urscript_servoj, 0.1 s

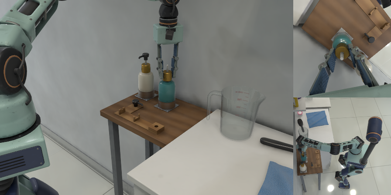R joints -53 61 -66 77 56 77 88, 590 186 148, 0 0 -100, -98 20 0, 36. Torso joints 353. Camera 74 -689 558, 39 80 -45, 90 -45 -2
servoj([-0.9267, 1.0652, -1.1599, 1.3439, 0.9740, 1.3386, 1.5357])
rq_move(189)
set_torso([0.353])

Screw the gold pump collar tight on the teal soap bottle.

servoj([-0.9236, 1.0650, -1.1575, 1.3404, 0.9728, 1.3386, 1.5280])
rq_move(161)
